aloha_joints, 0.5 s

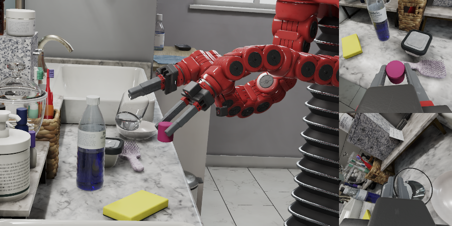R joints -1 11 20 29 10 -27 91, 751 -352 1045, 86 -40 -32, -46 -33 -82, 8. L joints -1 30 -16 3 -11 -17 14, 854 -160 1007, 72 -30 -63, -38 -92 0, 38. Torso joints 630. Camera 1957 627 1400, -79 -56 -25, -59 80 7
[-0.023, 0.518, -0.279, 0.054, -0.195, -0.298, 0.236, 0.48, -0.009, 0.191, 0.356, 0.502, 0.171, -0.474, 1.589, 0.10, 0.630]

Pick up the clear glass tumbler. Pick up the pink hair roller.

[-0.022, 0.518, -0.279, 0.055, -0.195, -0.298, 0.236, 0.41, 0.079, 0.150, 0.301, 0.520, 0.077, -0.417, 1.794, 0.00, 0.629]
